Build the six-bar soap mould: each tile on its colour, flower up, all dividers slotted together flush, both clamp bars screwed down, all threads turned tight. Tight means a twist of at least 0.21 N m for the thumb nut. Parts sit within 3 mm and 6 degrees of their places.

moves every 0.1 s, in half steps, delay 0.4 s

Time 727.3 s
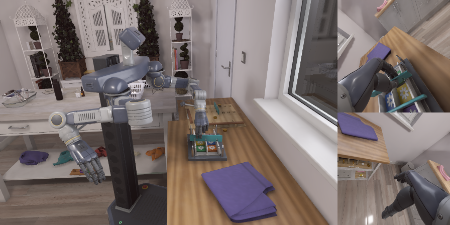C524 R419641430500600500579500439096t515488623i521606624m504606625r487607622l472604602e468585443 L535666537500600496505504600001t514461624i524446625m506445625r490457555l478458551e536621642

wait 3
L499500501501498499500
L499500499503494497500
L499502499503494497500
L500504500
L499504501
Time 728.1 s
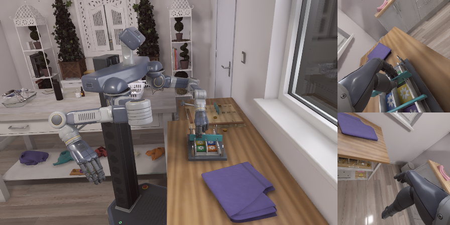C524 R419641430500600500579500439096t515488623i521606624m504606625r487607622l472604602e468585443 L535666537500600496505504600001t514461624i524446625m506445625r490457555l478458551e536621642

L499504501
L499506501
L499510501
L499510501
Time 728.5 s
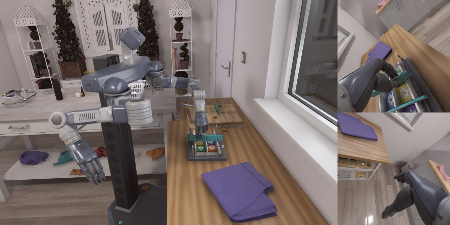C524 R419641430500600500579500439096t515488623i521606624m504606625r487607622l472604602e468585443 L535667536501600498502502600001t514461624i524446625m506445625r490457555l478458551e537620641

L499510501
L499510501
L499510501
L500510503
